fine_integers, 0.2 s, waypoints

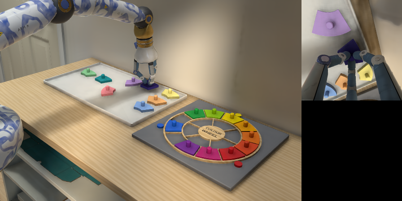R 740 -27 42, 15 -1 -99, 57 -82 10, 9, tips 0 -12 146, 11 6 145, -10 6 146. Base. Camera -146 -821 543, 67 59 -44, 67 -74 3
73951,-2691,4169,29331,9325,2181,852,0,-1235,14584,1095,577,14546,-1048,598,14573,0,0,0

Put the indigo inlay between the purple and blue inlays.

73241,-3672,7237,28993,10488,2214,0,0,-333,14084,-109,-20,13847,148,-104,13877,-3,-20,-1
